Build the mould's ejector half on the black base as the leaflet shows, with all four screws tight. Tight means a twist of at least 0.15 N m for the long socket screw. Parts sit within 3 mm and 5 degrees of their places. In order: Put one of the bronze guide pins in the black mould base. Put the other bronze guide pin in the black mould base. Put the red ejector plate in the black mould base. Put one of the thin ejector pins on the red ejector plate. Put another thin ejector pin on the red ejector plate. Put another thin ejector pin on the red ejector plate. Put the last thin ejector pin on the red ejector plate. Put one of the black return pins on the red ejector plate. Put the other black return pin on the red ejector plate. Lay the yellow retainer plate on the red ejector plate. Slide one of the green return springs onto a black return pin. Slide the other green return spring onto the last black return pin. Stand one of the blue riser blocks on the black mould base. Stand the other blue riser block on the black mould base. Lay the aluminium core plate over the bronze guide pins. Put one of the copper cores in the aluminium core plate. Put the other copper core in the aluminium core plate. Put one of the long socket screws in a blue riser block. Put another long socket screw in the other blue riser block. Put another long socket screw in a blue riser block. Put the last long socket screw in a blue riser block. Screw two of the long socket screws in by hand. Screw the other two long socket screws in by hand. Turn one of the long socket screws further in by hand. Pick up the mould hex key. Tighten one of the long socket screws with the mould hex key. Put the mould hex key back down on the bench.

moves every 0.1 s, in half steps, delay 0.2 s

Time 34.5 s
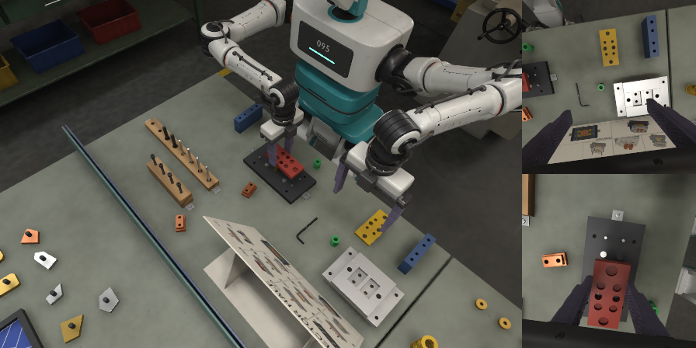C555 R517725424501600499573500568056e467658481 L560682354500600500568500427128e628617387

hold
R500500500
R500504500
R500508500500500500500
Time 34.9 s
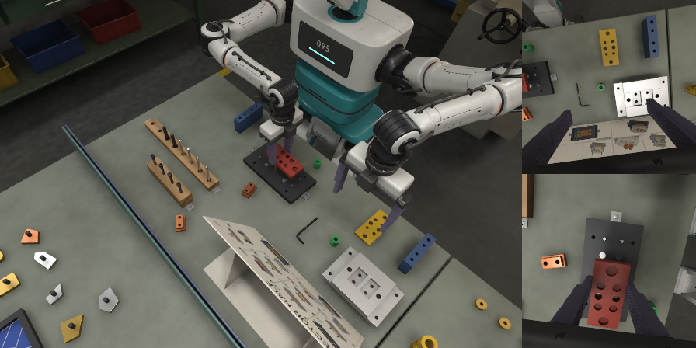C555 R516725424501600500574499568056e467658481 L560682354500600500568500427128e628617387

R501512501
R500496500500500500500
R499496501
hold
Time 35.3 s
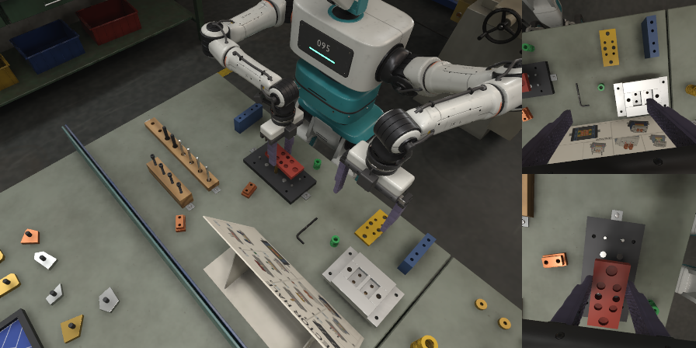C555 R516725424501600499574500568056e467658481 L561682354500600500568500427128e628617387

hold
hold
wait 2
R501496501501500499500
R501494501
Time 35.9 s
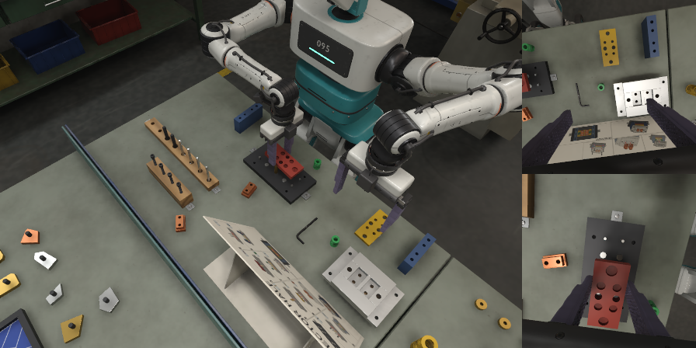C555 R516725424501600499574500568056e467658481 L560682354500600500568500427128e628617387

R501494501500500500500
R501494499
R501498499
R500504500
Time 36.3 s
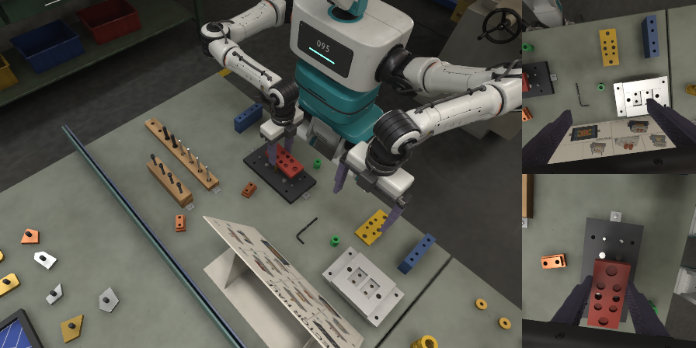C555 R517724424501600500574499568056e467658481 L560682354500600500568500427128e628617387

R500508500
R499510501
R500496500500500500500
hold
